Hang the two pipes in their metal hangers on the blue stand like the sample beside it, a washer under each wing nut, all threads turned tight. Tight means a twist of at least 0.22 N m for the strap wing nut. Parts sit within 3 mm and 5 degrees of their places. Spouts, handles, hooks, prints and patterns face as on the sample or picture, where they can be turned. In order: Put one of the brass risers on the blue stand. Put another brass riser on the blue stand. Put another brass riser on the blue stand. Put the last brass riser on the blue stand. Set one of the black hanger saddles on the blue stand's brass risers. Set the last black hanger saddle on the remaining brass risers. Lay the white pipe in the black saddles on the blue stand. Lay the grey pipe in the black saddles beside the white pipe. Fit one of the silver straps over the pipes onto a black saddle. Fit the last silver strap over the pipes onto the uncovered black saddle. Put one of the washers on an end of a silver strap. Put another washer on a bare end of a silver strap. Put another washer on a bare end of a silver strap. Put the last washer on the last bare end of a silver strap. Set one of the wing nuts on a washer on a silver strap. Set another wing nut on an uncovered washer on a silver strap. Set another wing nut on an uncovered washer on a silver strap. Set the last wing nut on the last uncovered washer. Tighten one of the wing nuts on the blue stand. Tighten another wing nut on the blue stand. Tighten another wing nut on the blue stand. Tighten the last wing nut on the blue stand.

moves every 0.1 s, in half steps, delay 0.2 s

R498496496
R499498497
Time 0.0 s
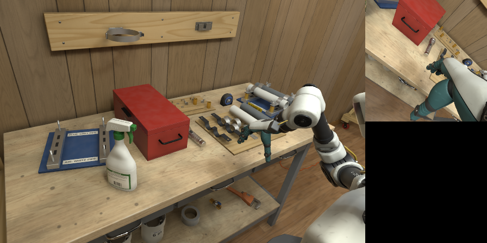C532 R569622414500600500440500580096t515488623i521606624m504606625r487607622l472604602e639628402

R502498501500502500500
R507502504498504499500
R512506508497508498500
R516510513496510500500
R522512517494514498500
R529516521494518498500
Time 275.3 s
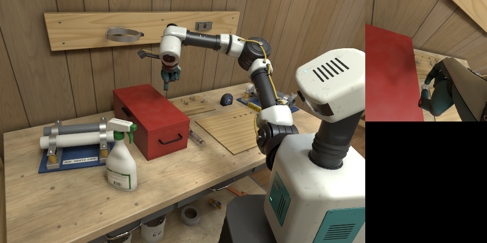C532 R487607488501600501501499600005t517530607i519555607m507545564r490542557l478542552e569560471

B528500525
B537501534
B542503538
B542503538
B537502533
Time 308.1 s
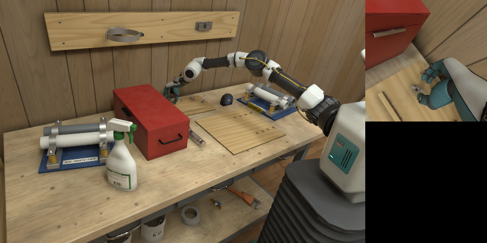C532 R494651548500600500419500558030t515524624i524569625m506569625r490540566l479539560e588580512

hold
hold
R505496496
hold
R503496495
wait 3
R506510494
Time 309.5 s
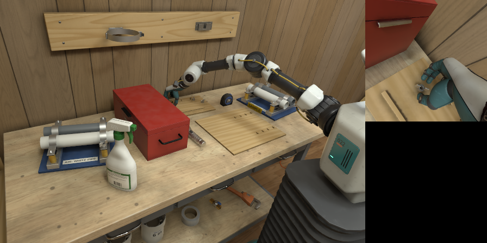C532 R494657547500600500419500559030t515524624i524569625m506569625r490540566l479539560e587581512

R505496496
R505496496t500505500i500496500m500495500
hold
Rt500505500i500496500m500495500
Rt500505500i500496500m500495500
Rt500504500i500496500m500495500
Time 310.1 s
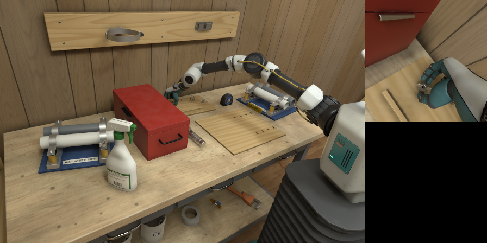C532 R494658547500600500419500559023t515528625i524566625m506566625r490540566l479539560e587582511

Rt500505500i500496500m500495500
Rt500505500i500496500m500495500
Rt500503500i500496500m500495500
Rt500500499i500495500m500500499
Rt500505499i499499500m500498499
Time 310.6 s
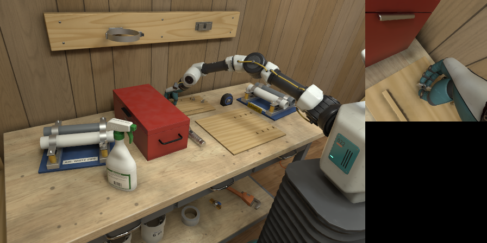C532 R494658547500600500419500559011t515533625i524560625m506559626r490540566l479539560e587582511

Rt501513496i499498499m500495498r500501498l500500498
Rt501516495i499497498m500493497r500500497l501500497
Rt501514496i499495498
Ri499494498r500500497l501501497
Rr500500497
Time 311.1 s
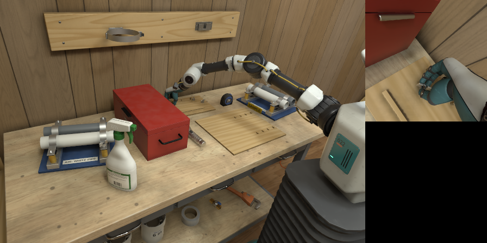C532 R494658547500600500419500559008t515535624i524559625m506559626r490540564l479539558e587582511

Rl500500498
Rr500500497l500500498
R507492497
R505474496r499501497l500501498
R506450494
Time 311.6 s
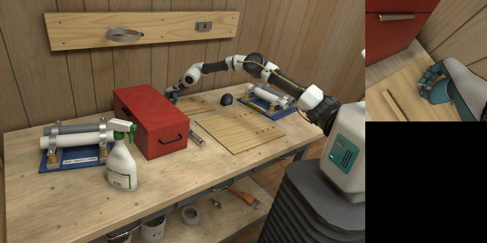C532 R494658547500600500419500559008t515535625i524559625m506558625r491540560l479540554e587582511

R508416488500498500500
R512392477r500501499l500501499
R519374463500496500500
R527370446501492498500m500492497r500501499l500501499
R533374433501490498500t501515495i499493498r500501499
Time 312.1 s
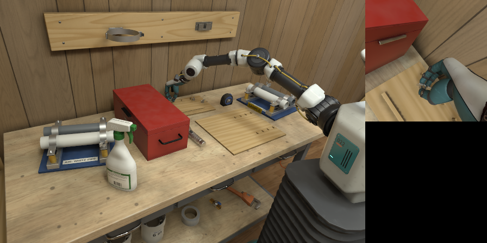C532 R495645545500600499419500559008t515535625i524559625m506558625r490541557l479541552e591576513

R535384423500488500500t501517494m499491496
R539398418500488500500i498492497m499490495r500502499
R538412420500488500500
R531436434499492497500t501517494
R523458453498494499500
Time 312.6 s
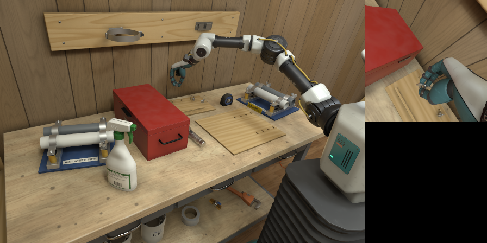C532 R501617530499600500415499552008t515536624i524559625m506558626r490542556l478542551e603563514

R512478474t501515495i499494498m500492497
R506490490t500512496i499495498m500493497
R504496498
hold
hold
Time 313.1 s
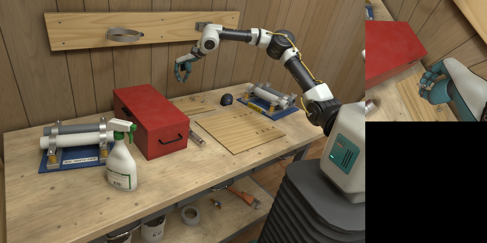C532 R506608520500600500412500548008t515536625i524559625m507558626r490543556l478542551e607558514

B503501502
B510505507
B520510513
Rt501514496 B529515520
Rm499492496 B537519525
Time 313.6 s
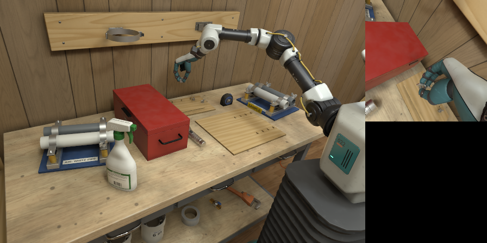C532 R505607518499600499412500547008t515535625i524559625m507558626r490543556l478542551e605558512

Rt501514495i499494498 B542522529
B545524531
B543523530
B539521528
R508496503500500500500 B533517524
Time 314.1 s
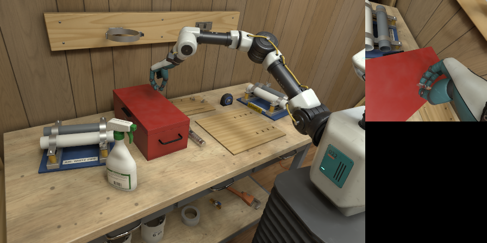C532 R478608488500600500408500539008t516536624i524559625m506558625r490543556l478542551e580558492

B525513518
B516508511
B507503505
R506494502 B507499504
B515496509
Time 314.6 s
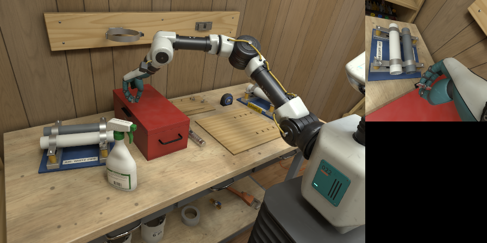C532 R459608461501600500405501532008t516536624i524559625m506558625r490543556l478542551e561559474

B525494515
B534493521
B541492525
B545492527
B545492527
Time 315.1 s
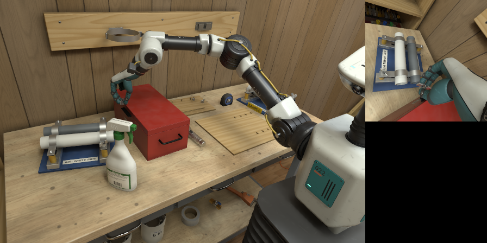C532 R447607453500600499404500528008t516536624i524559625m506558625r490543556l478542551e546558468

B544492527
B540492525
B534493522
B526495517
B518497512
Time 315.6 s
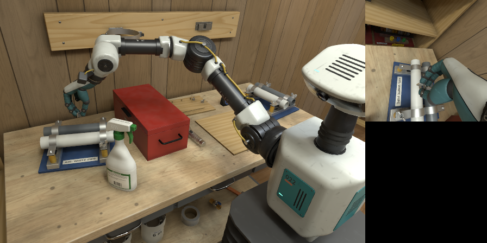C532 R417608428500600500402500518008t516536624i524559625m506558625r490543556l478542551e515558454

hold
hold
hold
Rt499514496m500492497
hold
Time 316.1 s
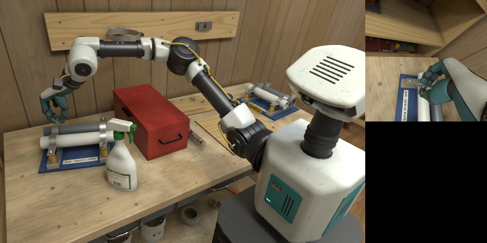C532 R408608418500600500401500515008t516536624i524559625m506558625r490543556l478542551e505558448

hold
hold
hold
hold
hold
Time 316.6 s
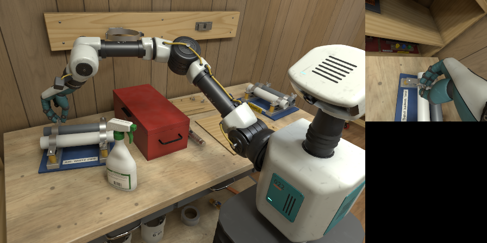C532 R407608418500600500401500515008t515536625i524559625m506559626r490543556l478542551e505558448

hold
R487510501
R470526502
R450556504t501514495m499491496
R440578502
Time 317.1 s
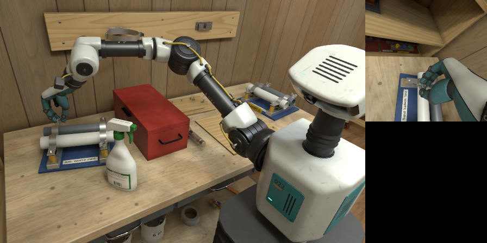C532 R407608418500600500401500515008t515535625i524559625m506559626r490543556l478542551e504558447

R444598502t501515495
R458600502t501516494i499493498m500490495
R477584502t501517494
R492558502
R500526500
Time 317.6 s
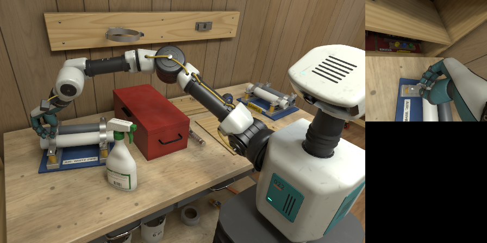C532 R394628419501600500401501515008t515536625i524559625m506558626r490543556l478542551e494564439

R506506499
hold
hold
R503496499
hold
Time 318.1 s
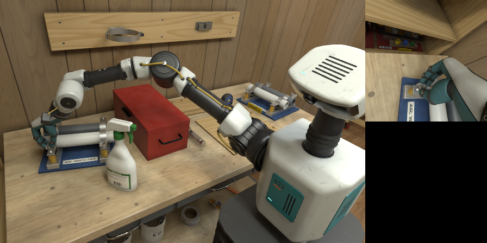C532 R393636419500600500401500515008t515536624i524559625m506558626r490543556l478542551e492567438

hold
R506504502501498503500
R506512502502498504500
R506516502
R506514499
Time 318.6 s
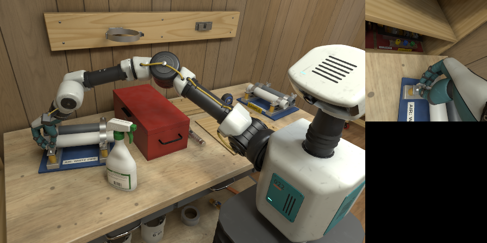C532 R393637420499600500401499514008t515536624i524559625m506558626r490543556l478542551e491568438

R506512499
R504510500500502500500
R504504500500510500500
R503500499502522501500
R503500499502538501500
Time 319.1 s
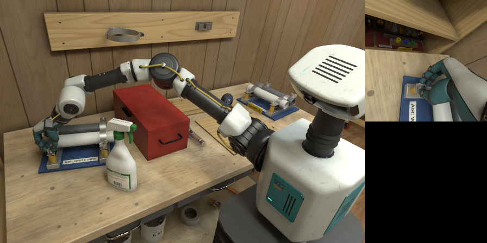C532 R393640420499600501401499515008t515536625i524558625m506558625r490543556l478542551e491569438

R503500499500552500500t502517494
R503500499500562500500
R503500499500568500500
R504498498500566500500
R504498498500560500500
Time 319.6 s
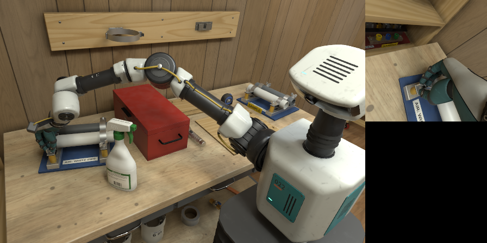C532 R393641419499600501413498550008t515535625i524558625m507558625r490543556l478542551e488566430

R503500499501546498500
R503498499501532498500
R504498498500518500500
hold
Rt504518494
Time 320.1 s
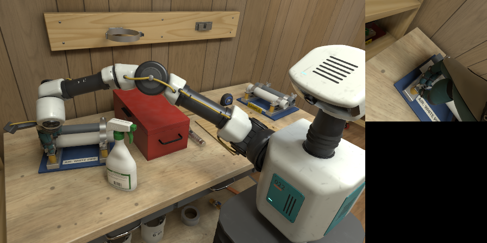C532 R393641419500600502439499579008t515535625i524558625m507558625r490543556l478542551e483567417

hold
hold
Rt501509497i499497499m499495498
Rt499500500i500499500m500499500
Rt500498500i500502500m500502500
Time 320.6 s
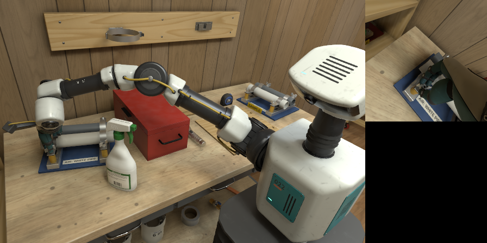C532 R393641419499600501440498580008t515535625i524558625m506558625r490543556l478542551e483567416

Rt500496500i500504500m501504500
Rt500490500i500511500m500511500r500499502l500499501
Rt500490500i500511500m500512500r500496504l500500503
R504496500t500494500i500506500m500507500r500499505l500499503
Rm500501500r500499503l501498506
Rr500501504
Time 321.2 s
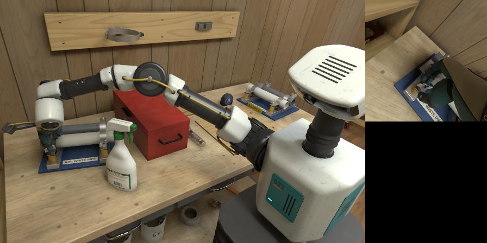C532 R392641419500600501440499580028t515526625i524568625m507569625r490542558l478541552e483567416

Rl500500503
R504484500r500500503l500500502
R504464500
R511438498500498500500r500500502
R520416494500494500500r500499501
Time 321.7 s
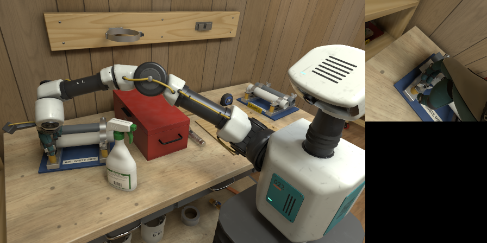C532 R393641419500600501440499580031t515524625i524569625m507570625r490541564l478540558e483567416

R541404488500486500500r500499501
R567398484500478500500
R588406481498472499500
R598420477498468499500
R590440479499470497500
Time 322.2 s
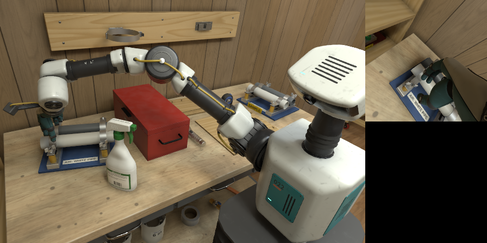C532 R399622417499600501434499575031t515524625i524569625m507570625r490540566l478539559e491556423

R570460483499476497500
R543478489499484497500
R520490494
hold
R504496498
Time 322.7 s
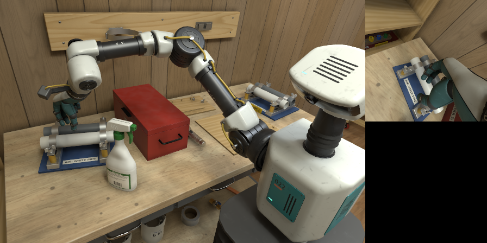C532 R417609413500600500419500559031t515524625i524569625m507570625r490540566l478539559e506549439

hold
hold
B498500495
B495499485
B491499473
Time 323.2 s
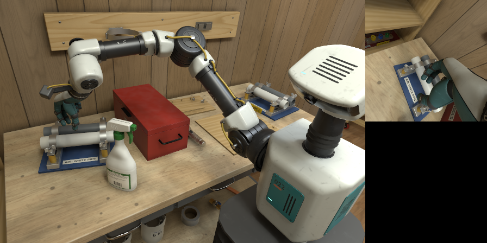C532 R418609413500600500419500558031t515524625i524569625m507570625r490540566l478539559e506548439

B487499462
B483499453
B480498445
B477498436
B475499430
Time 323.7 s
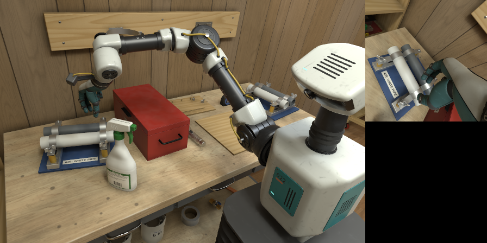C532 R430609439500600500427500568031t515524625i524569625m507570625r490540566l478539559e519549452

B473499425
B472499421
B472498419
B472499418
B472499419
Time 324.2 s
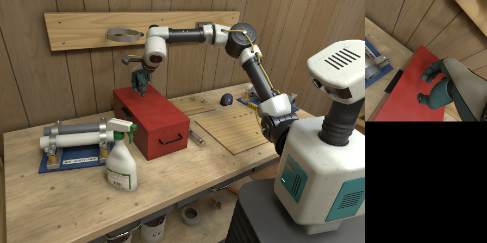C532 R467609486500600500448500585031t515524625i524569625m507570625r490540566l478539559e555548474

B472499422
B474498426
B476498433
B479499439
B481499447
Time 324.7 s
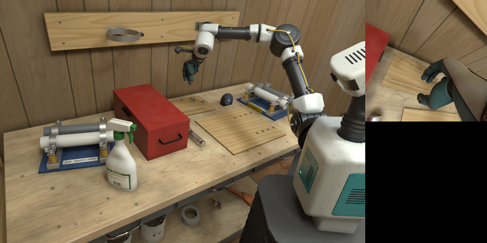C532 R518609524500600500474500597031t515524625i524569625m507570625r490540566l478539559e599548488

B485499457
B488499467
B492499478
B496499489
hold
